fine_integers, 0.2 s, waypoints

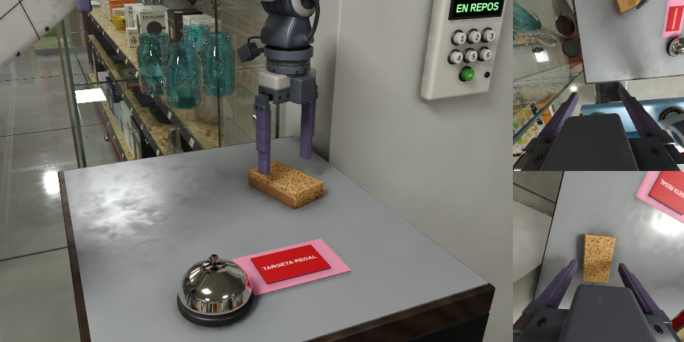R 797 12 60, 0 0 -100, -95 -32 0, 78. L 538 161 289, 0 0 -100, 0 -100 0, 80. Camera 479 -626 370, 35 83 -42, 92 -39 0
79664,1213,5970,25469,-18329,26,7817,53796,16086,28911,-31411,-1,-5,8000

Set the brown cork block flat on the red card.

79783,1334,5897,25498,-18353,29,7817,53790,16081,28922,-31415,-2,1,8000
